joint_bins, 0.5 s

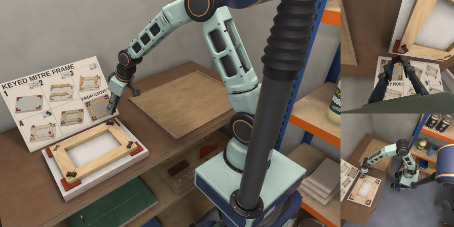R joints -7 27 14 106 1 21 -15, 589 211 121, 39 24 -89, -52 85 0, 29. Torso joints 358. Base. Camera -281 518 732, 65 -46 -60, -60 -80 -4

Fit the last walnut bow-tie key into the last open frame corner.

76 147 117 95 113 139 159 35 128 128 128 128
